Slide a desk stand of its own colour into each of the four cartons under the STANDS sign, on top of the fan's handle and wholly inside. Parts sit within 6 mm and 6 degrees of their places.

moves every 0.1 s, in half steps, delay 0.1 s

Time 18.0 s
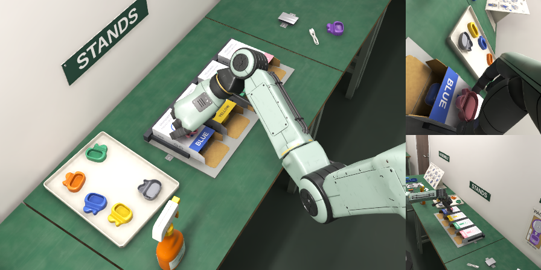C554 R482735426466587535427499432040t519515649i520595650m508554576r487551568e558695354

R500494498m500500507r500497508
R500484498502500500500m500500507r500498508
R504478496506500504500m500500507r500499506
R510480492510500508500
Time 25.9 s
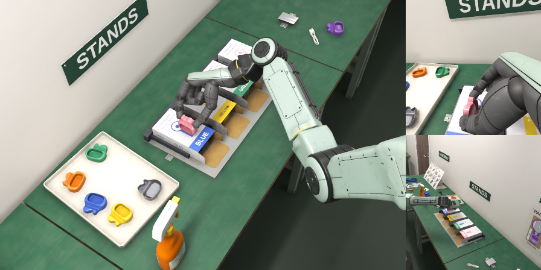C554 R484728428460574446420501560020t520528648i521580650m508554576r487552567e561692362

Rt500499500i500501500
hold
Rt500499500i500501500
Rt500499500
Rt500495500i500505500m500500501r500500501
Rt500494500i499508500m500499506r500498505
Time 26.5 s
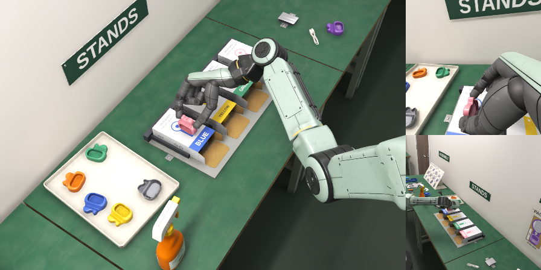C554 R484728428459573445420500560023t520525649i520582650m508554576r487552567e561692362

Rt500496500m500498509r500499506
Rt500499500m500498509r500499506
Rt500502500m500500507r500499506
Rm500501505r500498505
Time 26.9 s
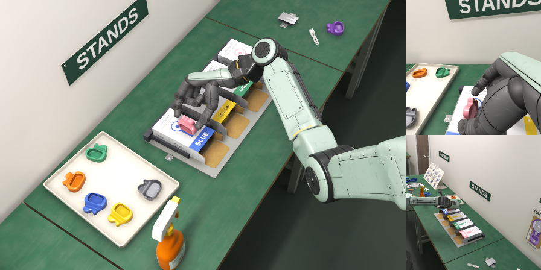C554 R484728428459573445420500560031t519521649i519590650m508552584r487551573e561692362

R500500498502500498500r500498504
R498498498506500494500r500499503
R498496498510500492500m500500501
R498496498515500489500
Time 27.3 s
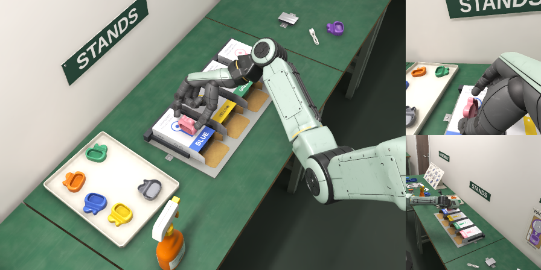C554 R484728428461575447420500560030t520522649i519590650m508553589r487548579e561692361

R498496496521500485500
R496494494527500479500
R496494492529500477500
R494494492529500477500
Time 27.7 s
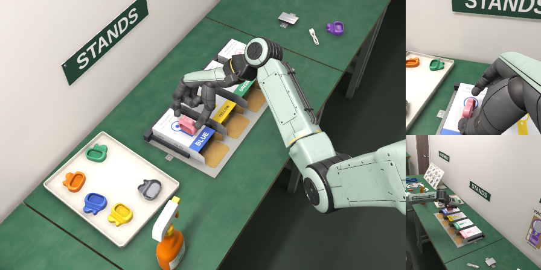C554 R484727427470586460420500560030t520522649i519590650m508552589r487548580e560694357

R494496492529500477500
R496496494529498477500
R496496494529498477500
R494498492531500477500
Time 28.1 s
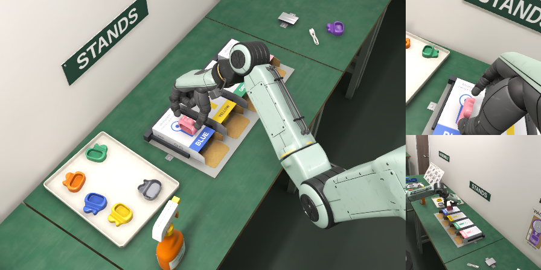C554 R484727427486597480420500560030t520522649i519590650m508552589r487548580e558696351

R494498492531500477500
R496498492529500477500
R496498494529500477500
R494500494529500477500
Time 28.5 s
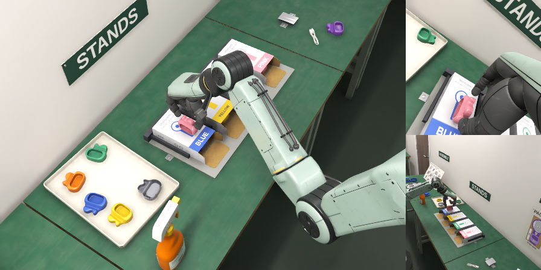C554 R484726426503600503420500560030t520522649i519590650m508552589r487548580e556698344

R494502492529498477500
R494500492531498477500
R496502492529500477500
R496504494525500479500
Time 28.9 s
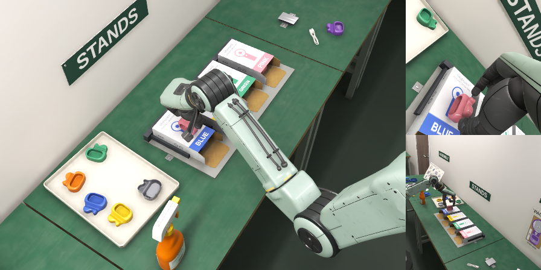C554 R483726426520595526420500560030t520522649i519590650m508552589r487548580e555700338

R496502496521500485500
R498500496517500489500
R498500498510500492500
R500502498506500494500
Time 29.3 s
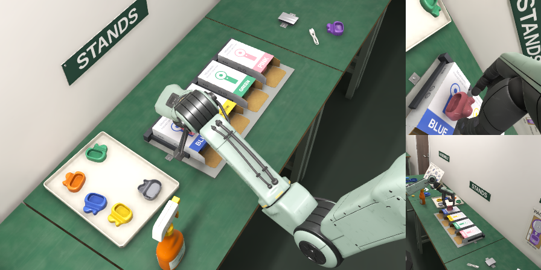C554 R483726425531586541420500560030t520522649i519590650m508552589r487548580e555700334

hold
hold
hold
Rt500503500i500495500
Rt500505500i500493500
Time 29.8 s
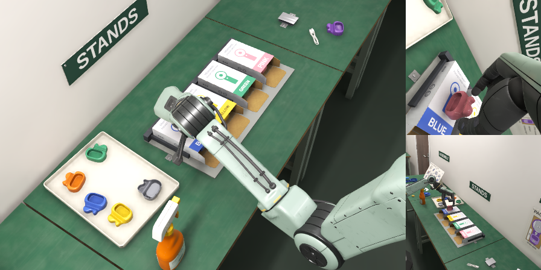C554 R483726425533584543420501560030t520522649i519590650m508552589r487548580e555700333

hold
Rt500504500i501493500
Rt500504500i501493500
Rt500504500i501493500
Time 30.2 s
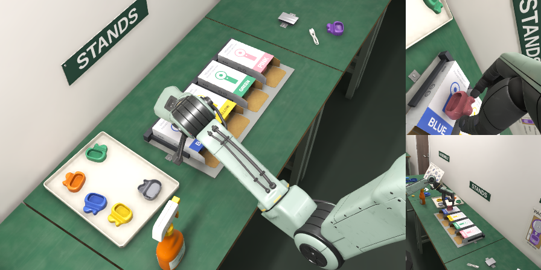C554 R483726425533584543420501560021t520527649i520583650m508552589r487548580e555700333

Rt500501500i500497499
Rt500506499i501492498m500500499r500500498
Rt501512497i502487496m500500496r500500496
Rt501516496i502485496
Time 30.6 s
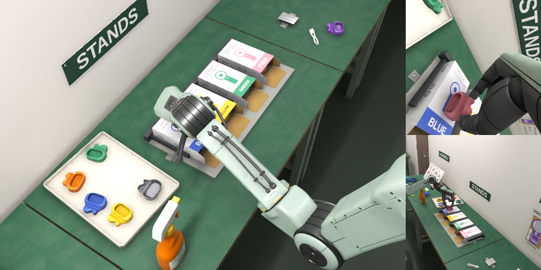C554 R483726425533584543420501560019t520527649i520579650m508553589r487549580e555700333

Rm500500496r500500496
Rt501516496i502484496m500500496r500500497
Rm500500496r500500497
Rm500500496r500500497
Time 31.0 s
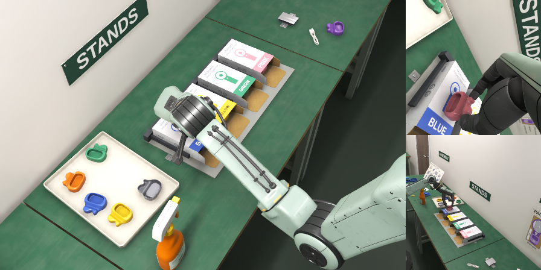C554 R483726425533584543420501560017t520529648i520579650m508553584r487549574e555700333

hold
R500492500m500500496r500501497
R500480502
R506470506498504504500m500500497r500501497
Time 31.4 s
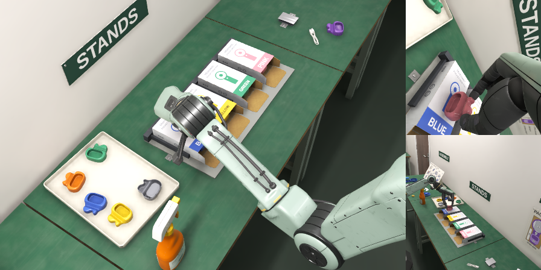C554 R483725425533584543420501560017t520529648i520579650m509553580r487549571e555700333

R517466515492510508500m500501498r500501498
R529470525485516511500
R537482534481520515500r500502499
R540492536481524517500
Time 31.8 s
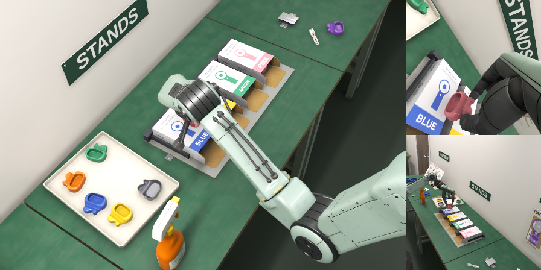C554 R487719428531588536424500565018t520529648i520579650m509554576r487550568e553699337

R542498536481526519500
R544502536481526521500
R544506536483524521500
R544506536485524521500
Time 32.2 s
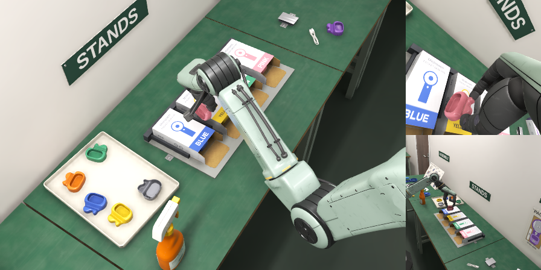C554 R496719435522596517438501578018t520529648i520579650m509554576r487552568e554698343

R544508536487524521500
R547508534487526523500
R547508534487526525500
R545508534489524526500
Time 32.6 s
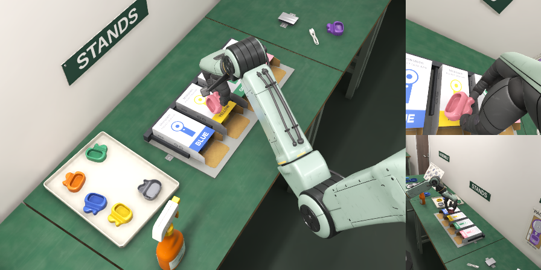C554 R505721442507600503454501589018t520529648i520579650m509554576r487552568e558697348

R545510532491524524500
R547510532493524526500
R547510532493526526500
R547510530495526526500
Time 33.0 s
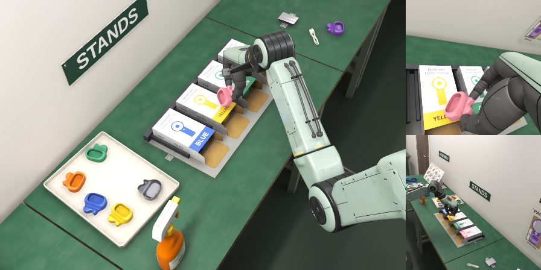C554 R514723449487599495471501596018t520529648i520579650m509554576r487552568e564698350

R547512530497524526500
R547512530497524528500
R545510530497524528500
R547512528499526526500
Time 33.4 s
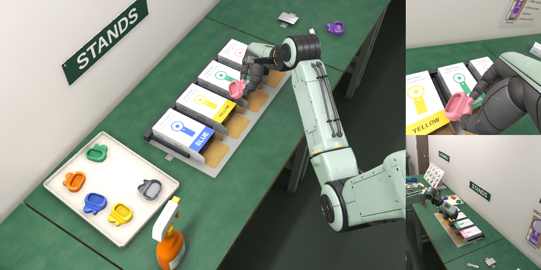C554 R523725456466594495489501599018t519529648i520579650m509554576r487552568e569698349

R547512528501526526500
R545514526503526526500
R545512528505526528500t502516497m500500499
R545514526505524528500
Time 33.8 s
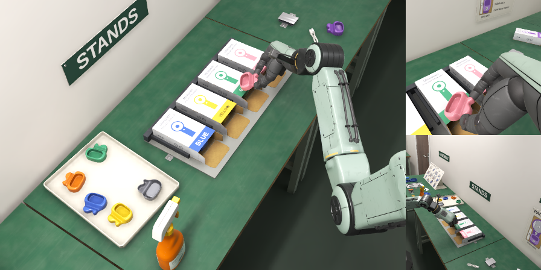C554 R533727463447585504508501600018t519529648i520579650m509554576r487552568e573699347

R545514526505524526500
R543514526507526526500
R543514526509526526500
R541518524509526524500
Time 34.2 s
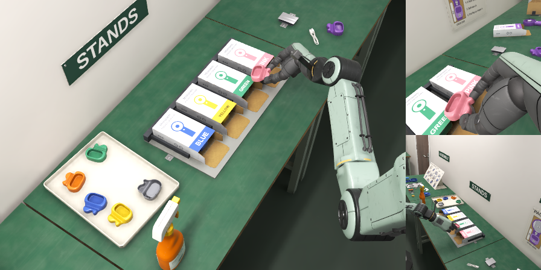C554 R542729470432571518527501596018t520529649i520579650m509554575r487552568e576700344

R541524524511526525500
R539528524511524523500
R535534522511522521500
R527538517509518516500
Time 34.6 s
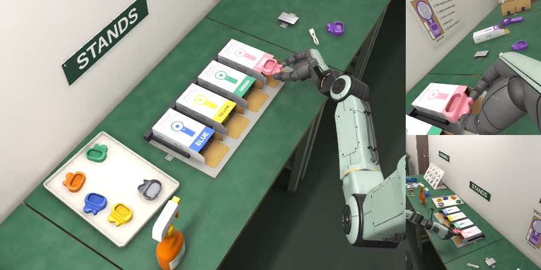C554 R550734476425556536544501590018t520529649i520579650m509554575r487552568e578701342

R518538509506512510500
R508530504
R502524502
R498514500
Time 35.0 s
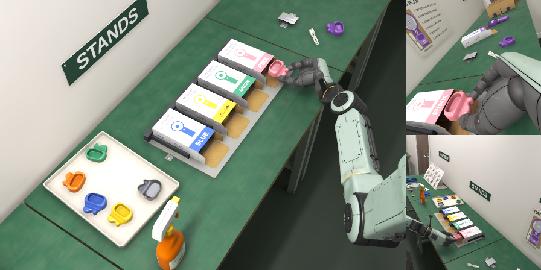C554 R555741479424547545551501586018t520529649i520579650m509554575r487552568e578701342

hold
hold
hold
R492504506506502502500
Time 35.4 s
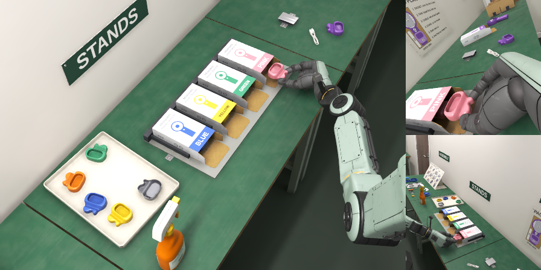C554 R555743479424547545552501586018t520529649i520579650m509554575r487552568e578701343

R486508509508504502500
R486506509506504500500
R490500508
R492496504
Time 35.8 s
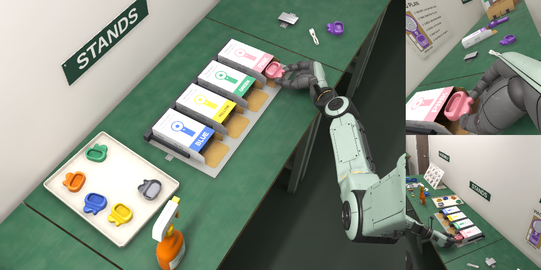C554 R552744481425545548553498585018t520529649i520579650m509554575r487552568e578700344

R494494504
R492496506498500498500
R490496508498500496500
R492498506
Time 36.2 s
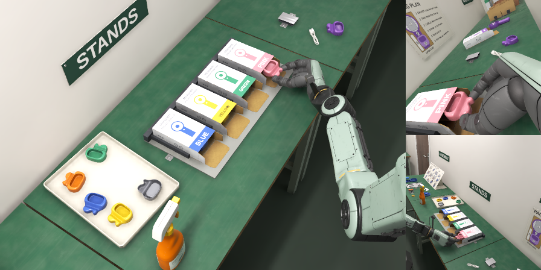C554 R551743482425545548553498584018t520529649i520579650m509554575r487552568e577700344

hold
hold
R500498500
R498498500498500500500
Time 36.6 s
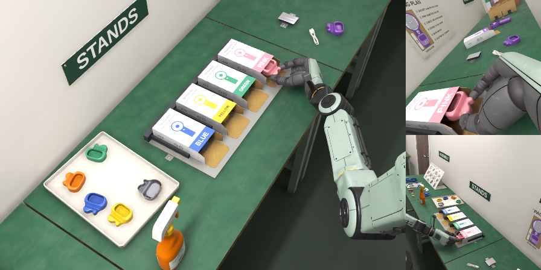C554 R550743483426546548553498584018t520529649i520579650m509554575r487552568e577700345

R488498505496500494500
R479496515494500490500
R473496521494500492500
R471498519
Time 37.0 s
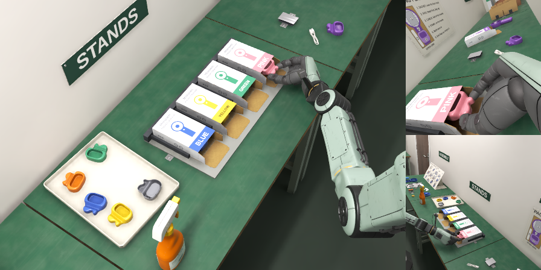C554 R547743484428550547553498585018t520529649i520579650m509554575r487552568e576700347

R477500513
R486500509
R490502506
R494502504
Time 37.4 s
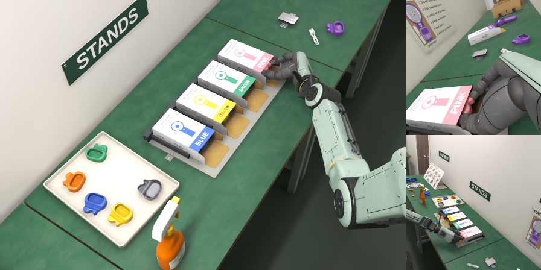C554 R542742487428552546553498585018t520529649i520579650m509554575r487552568e574698350

R498502502
hold
hold
Rt500508498i501492498
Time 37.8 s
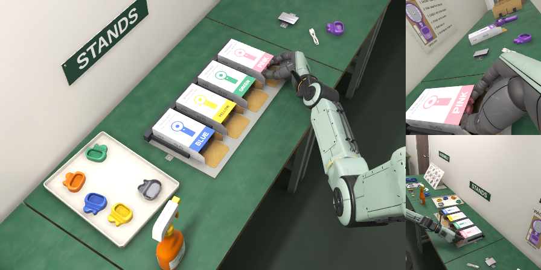C554 R542743488428552546553498585018t521529649i520579650m509554575r487552568e574698351

Rt499500500i500499500
Rt500499500i500501500
hold
Rt500499500i500501500
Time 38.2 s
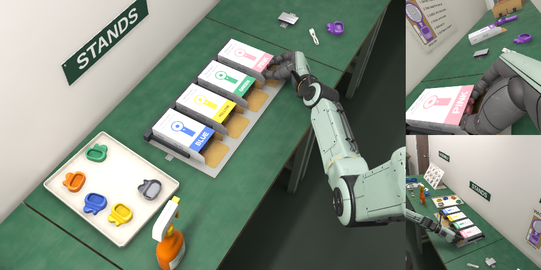C554 R542743488428552546553498585020t521528649i520580651m509554575r487552568e574698351

Ri500501500
Rt500498500i500502500
Rt500497500
hold
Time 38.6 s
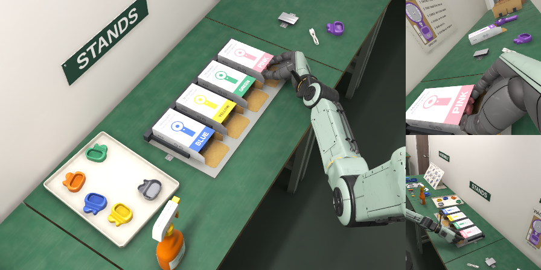C554 R542743488428552546553498585021t521527649i520582650m509554575r487552568e574698351

Ri499502500
R506500496502500502500t499498500
R517500487504500508500
R523502481503500512500
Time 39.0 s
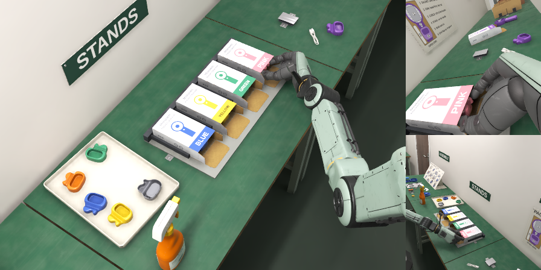C554 R543743487428551547553498585024t521525649i520583650m509554575r487552568e574698351

R523502483503500512500t500501500i500501500m500499505r500498504
R516500491504500510500t499503500m500498508r500497507
Rt499504500m500498509r500497508
R500500498i500499500m499500507r500499507
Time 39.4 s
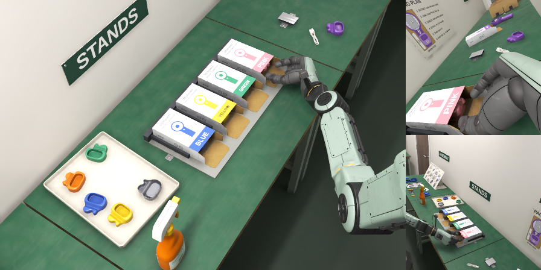C554 R547743484424544548553501585023t520526649i520584651m509552581r487549573e576699347

Rm499500503r500500505
Rm500500503
Rt500503500i501495500m500501504r500500502
Rt500506500i501493500
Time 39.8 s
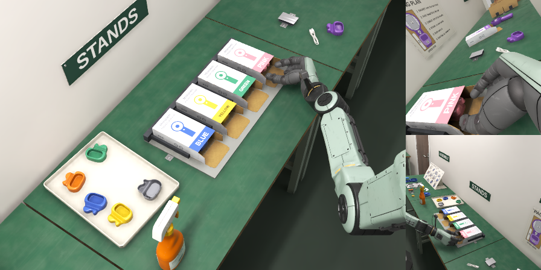C554 R546743484424544548553501585020t520528649i520584651m508551587r487549579e576699347

Rt500509500i501493500
Rt500504500i501493500
Rt500504500
Rt500501500i500496499
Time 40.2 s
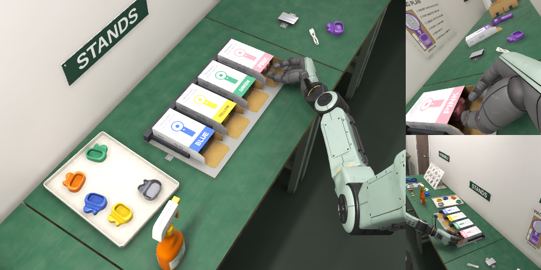C554 R546743484424544548553501585009t520536649i521575651m508553590r487549580e576699347

Rt500507499i500493498m500500498r500500498
Rt500502500i499500500m500499500r500499500
Rr500500501
Rm500500501r500500501
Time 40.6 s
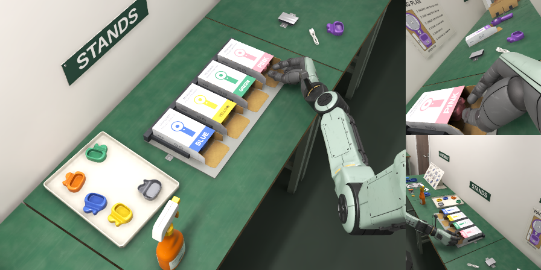C554 R546743484424544548553501585002t520540648i521571650m508552589r487548579e576699347

Ri500502500
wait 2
R494500504
R488500507
R486500509502498500500
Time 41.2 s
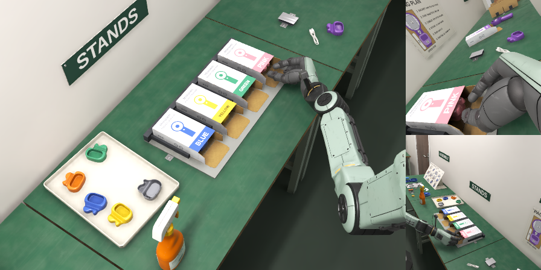C554 R546743485424544548553501585005t520539649i521574650m508553590r487548580e576699347

R486500509
R488498507500500500500
R490500506
R494500504
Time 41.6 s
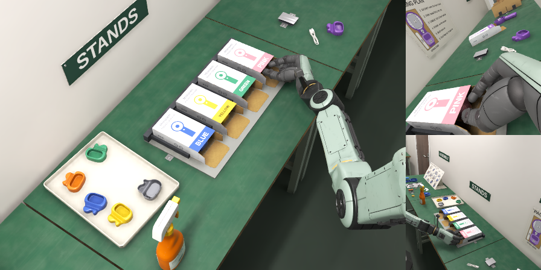C554 R543743487423543547553500585005t520539649i521574650m508553590r487548580e575698350

R496500502
hold
hold
R506502494
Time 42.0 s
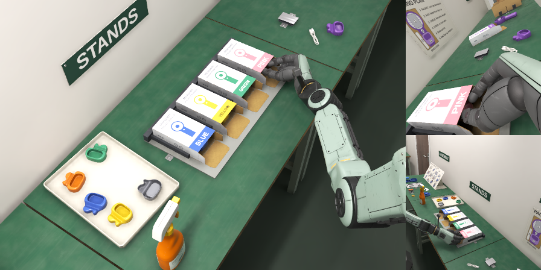C554 R542742487424543548553500585005t520539649i521573650m508553590r487548580e575698350

R517502489
R527500485
R527498483
R521498487
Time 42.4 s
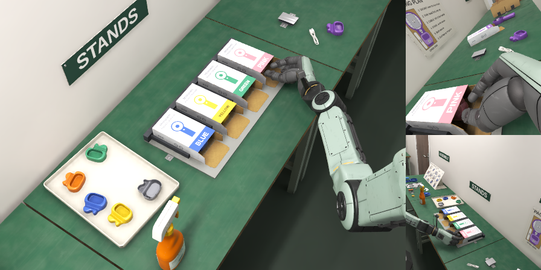C554 R545743485424544547553500585005t520539649i521573650m508553590r487548580e576699348

R514500491
R508500494
hold
hold
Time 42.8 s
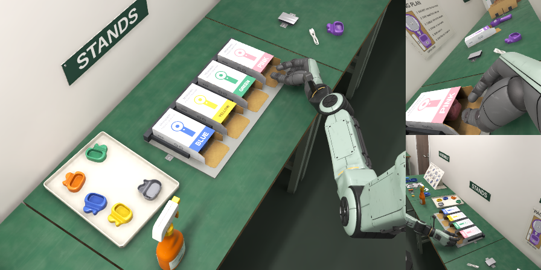C554 R549743483424544547553500585005t520539649i521573650m508553590r487548580e577700346

hold
R492482496500496498500t500497500i500503500
R481466487498490496500t500493500i499507500
R457460474494482492500t500490500i499510500
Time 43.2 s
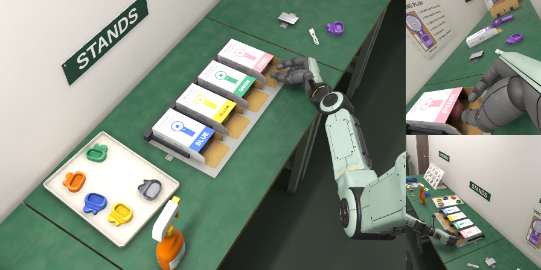C554 R548740482423544546551500586007t520537649i521575650m508553590r487548580e577700345

R433464465495474488500t500489500i498511500
R422468463495468486500t500489500i499511500
R418472462495466486500t500489500i499511500
R417474464495466488500t500488500i500511500
